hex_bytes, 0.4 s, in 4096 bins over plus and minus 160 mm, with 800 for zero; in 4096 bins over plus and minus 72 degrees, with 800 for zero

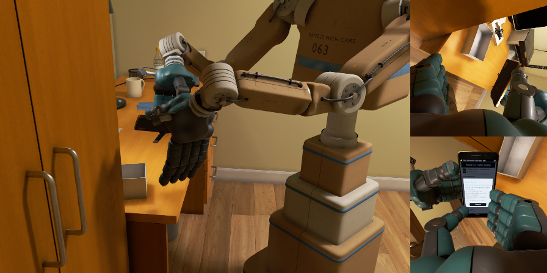R -78 379 1069, 9 67 -74, -31 72 62, 47, tips 0 -38 180, 43 35 184, 14 35 184, -14 35 184, -43 35 184. L -99 400 927, -50 72 48, -42 -68 59, 156, tips 0 96 181, 43 -93 183, 14 -93 183, -14 -93 183, -43 -93 183. Camera 589, 0 38 93, 100 -1 0

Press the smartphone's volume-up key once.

800800800800800800CB880080080080080080080080080080080080080080080080A7EF74980D7FB7FB000800800800800800800800800800800800800800800800
